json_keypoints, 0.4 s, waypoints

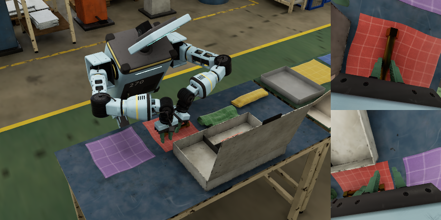R 554 -114 86, 0 0 -100, 0 -100 0, 35. L 460 -1 33, 0 -31 -95, -100 -1 0, 22. Base. Camera 1678 -792 1272, -68 41 -61, 52 85 -1
{"right": {"points": [554.0, -114.4, 205.8, 553.8, -87.0, 85.8, 553.9, -142.0, 85.9]}, "left": {"points": [459.6, 37.1, 147.3, 439.1, -0.9, 33.4, 480.9, -0.5, 33.4]}, "base": [0.0, 0.0, 0.000]}

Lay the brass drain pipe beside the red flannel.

{"right": {"points": [555.3, -115.3, 206.2, 553.5, -87.7, 86.3, 553.7, -142.6, 86.2]}, "left": {"points": [458.4, 35.4, 133.3, 448.9, -2.5, 19.4, 469.0, -2.3, 19.4]}, "base": [0.0, -0.3, 0.000]}
